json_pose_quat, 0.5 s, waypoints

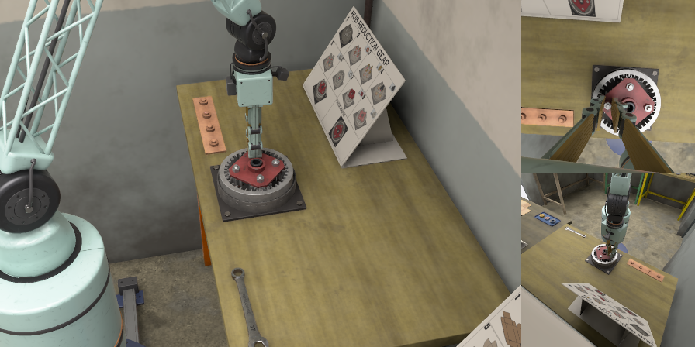R 254 -531 897, 0 0 -100, -100 8 0, 17. Camera -1043 -289 1938, 74 -15 -65, -21 -98 -1
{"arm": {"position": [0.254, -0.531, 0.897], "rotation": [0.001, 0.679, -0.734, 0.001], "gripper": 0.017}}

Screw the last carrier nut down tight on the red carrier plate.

{"arm": {"position": [0.254, -0.531, 0.898], "rotation": [0.001, 0.703, -0.711, 0.000], "gripper": 0.032}}
